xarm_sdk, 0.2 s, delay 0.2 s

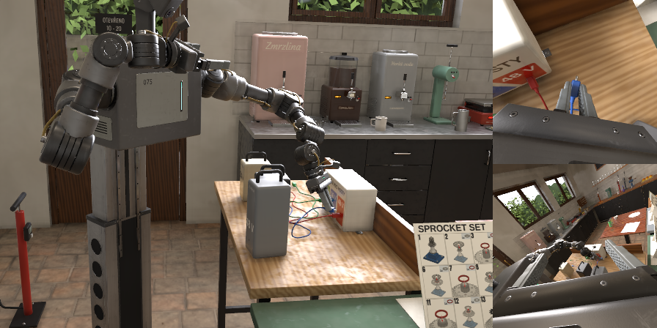R 451 -120 663, 5 100 -7, 96 -7 -28, 110. L 509 460 114, 49 8 -87, 19 -98 1, 15. Base. Camera 1380 -1087 757, -61 74 -27, 77 64 4
right.set_servo_cartesian([450.5, -119.5, 662.9, -103.8, -73.0, 10.2])
right.set_gripper_position(850)
left.set_servo_cartesian([508.9, 459.9, 114.1, 179.1, -29.8, 11.6])
left.set_gripper_position(115)
base.move(0.0, 0.0, 0.0)

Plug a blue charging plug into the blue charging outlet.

right.set_servo_cartesian([450.4, -119.4, 663.0, -103.9, -73.0, 10.3])
left.set_servo_cartesian([440.3, 527.6, 90.9, 178.0, -28.8, 28.4])
left.set_gripper_position(0)
